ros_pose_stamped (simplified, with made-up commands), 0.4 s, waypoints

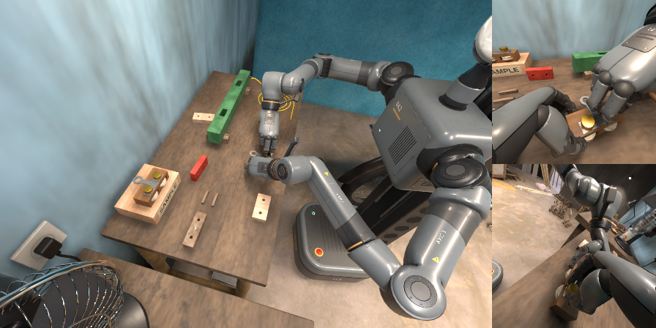R 516 -31 56, -1 0 -100, 6 100 0, 16, tips 17 31 124, 25 63 125, 6 63 125, -13 41 64. L 535 42 29, -20 -54 -82, -98 16 14, 43, tips 16 -17 123, 26 -76 125, 6 -77 125, -14 -43 56. Base. Camera 608 555 674, -1 -62 -78, -100 -6 6
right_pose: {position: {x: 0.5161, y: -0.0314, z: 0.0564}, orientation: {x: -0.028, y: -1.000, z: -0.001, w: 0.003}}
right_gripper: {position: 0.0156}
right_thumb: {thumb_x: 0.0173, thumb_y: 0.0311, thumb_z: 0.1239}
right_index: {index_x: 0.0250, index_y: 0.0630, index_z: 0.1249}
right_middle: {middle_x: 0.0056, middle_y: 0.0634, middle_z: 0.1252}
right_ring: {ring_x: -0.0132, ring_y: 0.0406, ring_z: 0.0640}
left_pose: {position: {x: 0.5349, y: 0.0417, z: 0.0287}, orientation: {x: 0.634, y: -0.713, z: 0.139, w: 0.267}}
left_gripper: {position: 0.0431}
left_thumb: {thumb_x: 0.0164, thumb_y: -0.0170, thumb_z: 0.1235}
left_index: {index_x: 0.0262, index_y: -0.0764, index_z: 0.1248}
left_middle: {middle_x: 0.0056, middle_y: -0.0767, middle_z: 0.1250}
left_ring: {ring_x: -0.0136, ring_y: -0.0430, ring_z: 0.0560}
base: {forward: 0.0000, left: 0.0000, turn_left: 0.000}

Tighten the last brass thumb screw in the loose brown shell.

right_pose: {position: {x: 0.5166, y: -0.0300, z: 0.0571}, orientation: {x: -0.374, y: -0.927, z: 0.005, w: 0.004}}
right_gripper: {position: 0.0006}
right_thumb: {thumb_x: 0.0181, thumb_y: 0.0487, thumb_z: 0.1183}
right_index: {index_x: 0.0240, index_y: 0.0553, index_z: 0.1229}
right_middle: {middle_x: 0.0056, middle_y: 0.0544, middle_z: 0.1212}
right_ring: {ring_x: -0.0132, ring_y: 0.0407, ring_z: 0.0595}
left_pose: {position: {x: 0.5348, y: 0.0414, z: 0.0284}, orientation: {x: 0.634, y: -0.712, z: 0.139, w: 0.267}}
left_gripper: {position: 0.0285}
left_thumb: {thumb_x: 0.0200, thumb_y: -0.0430, thumb_z: 0.1174}
left_index: {index_x: 0.0253, index_y: -0.0624, index_z: 0.1224}
left_middle: {middle_x: 0.0056, middle_y: -0.0632, middle_z: 0.1216}
left_ring: {ring_x: -0.0135, ring_y: -0.0430, ring_z: 0.0559}
